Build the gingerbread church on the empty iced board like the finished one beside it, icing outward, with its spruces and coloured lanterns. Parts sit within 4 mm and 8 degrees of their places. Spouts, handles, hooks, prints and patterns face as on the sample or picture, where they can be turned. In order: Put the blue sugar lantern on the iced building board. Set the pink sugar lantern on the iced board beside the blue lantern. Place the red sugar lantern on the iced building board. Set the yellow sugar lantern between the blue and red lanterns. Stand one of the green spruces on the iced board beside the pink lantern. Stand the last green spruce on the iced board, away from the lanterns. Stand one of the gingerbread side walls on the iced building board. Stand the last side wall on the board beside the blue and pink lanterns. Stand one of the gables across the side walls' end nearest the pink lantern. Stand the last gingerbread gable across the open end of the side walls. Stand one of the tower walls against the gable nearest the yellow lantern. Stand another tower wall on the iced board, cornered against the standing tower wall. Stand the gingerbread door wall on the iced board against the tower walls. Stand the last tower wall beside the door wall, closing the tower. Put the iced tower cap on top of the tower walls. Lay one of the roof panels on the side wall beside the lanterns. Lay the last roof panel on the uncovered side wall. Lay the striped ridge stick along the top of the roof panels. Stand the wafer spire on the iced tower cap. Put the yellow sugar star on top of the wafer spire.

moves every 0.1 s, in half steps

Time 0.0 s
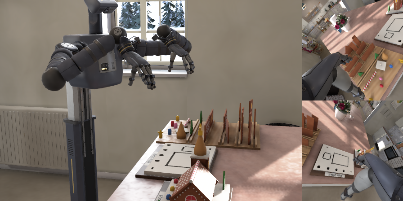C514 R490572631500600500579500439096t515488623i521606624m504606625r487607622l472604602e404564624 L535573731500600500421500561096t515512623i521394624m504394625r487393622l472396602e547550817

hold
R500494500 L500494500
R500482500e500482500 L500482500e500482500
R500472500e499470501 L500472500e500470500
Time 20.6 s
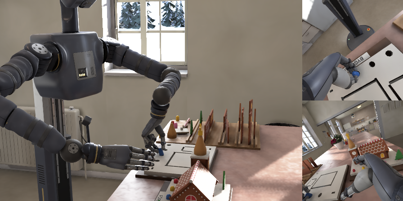C514 R488618551557544569582480446096t515488623i521606624m504606625r487607622l472604602e374563534 L507635617539591488588460475010t515468624i523443625m506442625r490457556l478458551e522575689

L496502501501500510500
L503500500505500520500
L509502498507500526500
L510504496508500527500
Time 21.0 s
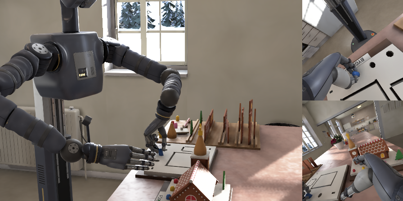C514 R488618551557544569582480446096t515488623i521606624m504606625r487607622l472604602e374563534 L508636617524597491593475474010t515468624i523443625m506442625r490457556l478458551e522576688

L510504496508500527500
L509506498506500522500
L504508499505500514500
L503508500
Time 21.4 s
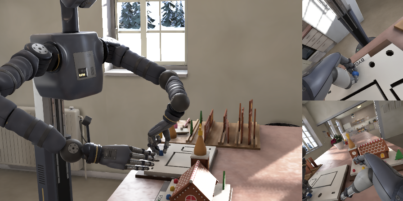C514 R488618551557544569582480446096t515488623i521606624m504606625r487607622l472604602e374563534 L508637616510599495596489473010t515468624i523443625m506442625r490457556l478458551e520577685

L503508500
L500506500
L500502500
hold
hold
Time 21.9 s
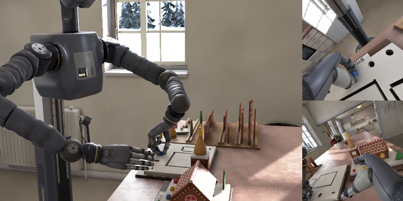C514 R488618551557544569582480446096t515488623i521606624m504606625r487607622l472604602e374563534 L509638616510599496596489473010t515468624i523443625m506442625r490457556l478458551e519578684

Lt501493499i500503499m500503499
L500500500t500501500i500501500m500501500
Lt500501500i500498500m500498500
Lt500502500i500497500m500497500
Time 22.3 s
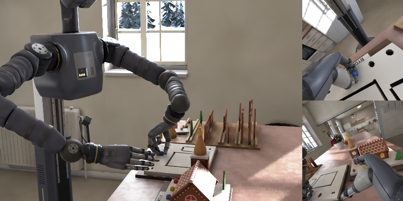C514 R488618551557544569582480446096t515488623i521606624m504606625r487607622l472604602e374563534 L509638616510599496596489473013t515470624i523443625m506441625r490457556l478458551e520578684

Lt500503500i500495500m500495500
Lt500505500i500491500m500493500r500501502l500501501
Lt500503500i500490500r501503503l500500503
Lt500501500i500490500r500501505l500501504
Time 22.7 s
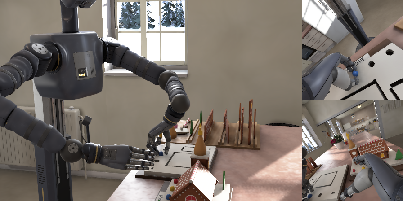C514 R488618551557544569582480446096t515488623i521606624m504606625r487607622l472604602e374563534 L509638616510599496596489473024t515474624i523435625m506435625r490459558l478459553e520578684

Li500492500m501498500r500501503l501502506
L501488501t500504500i500489500m501494500r500499505
L501472501i500489500r500501505l501500503
L501464504i500497500r500501505l500500502
